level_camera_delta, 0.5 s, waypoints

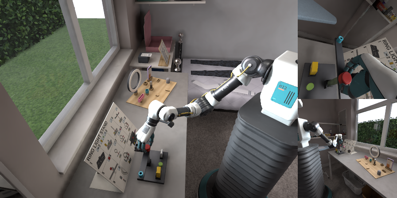R -45 823 617, 0 100 1, -68 1 -73, 33, tips 16 23 124, 23 71 125, 6 71 125, -10 42 61, -21 39 55. Base. Camera 1002, -3 63 78, 100 4 0

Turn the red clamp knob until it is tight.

R499500500499396499501t499500500i500500500m500500500r500500503l500500504 B500500500
